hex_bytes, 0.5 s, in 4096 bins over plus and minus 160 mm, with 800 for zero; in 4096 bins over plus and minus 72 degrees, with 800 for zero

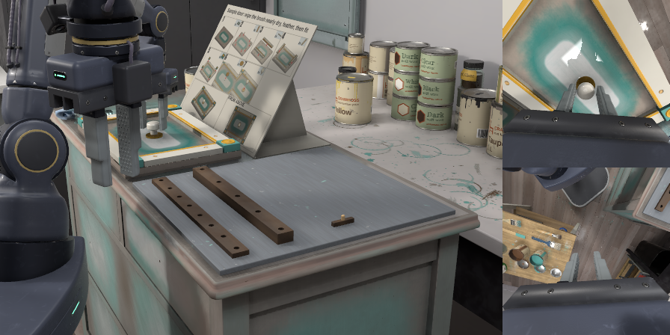R -141 243 658, -1 100 0, 62 1 78, 26. L -220 428 1445, 0 100 0, -95 -1 30, 37. Base. Camera 480, 0 35 94, 100 1 0

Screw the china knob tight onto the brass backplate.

800800800800800800C2F8007F98047F2809173AA4800800800
